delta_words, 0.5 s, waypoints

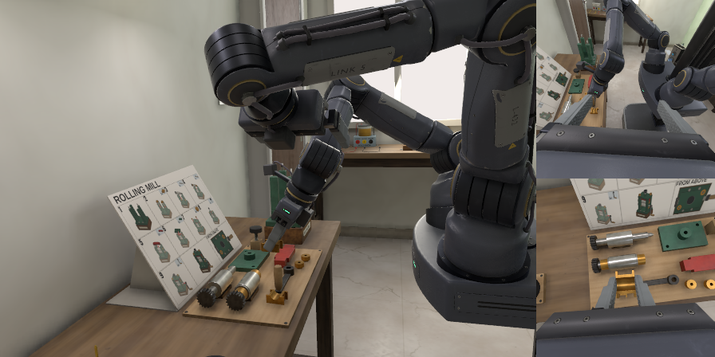R -5 326 909, -48 86 17, 33 0 94, 30. L 56 71 656, 39 47 79, 90 -2 -43, 110. Base. Camera 459, -1 19 98, 100 5 0

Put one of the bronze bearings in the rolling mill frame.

R right 16 up 58 away 114 ccw 1 close 1 L right 0 tipaway 0 B500500500
